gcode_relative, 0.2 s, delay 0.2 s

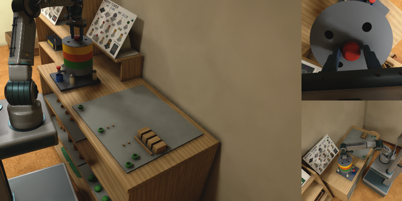R 433 433 293, 0 0 -100, -69 72 0, 48. Camera 21 -1099 942, 45 69 -57, 87 -48 11

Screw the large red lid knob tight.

G91 G1 X-0.1 Y0.1 Z0.4 A0.1 B-0.2 C18.4 S48.1
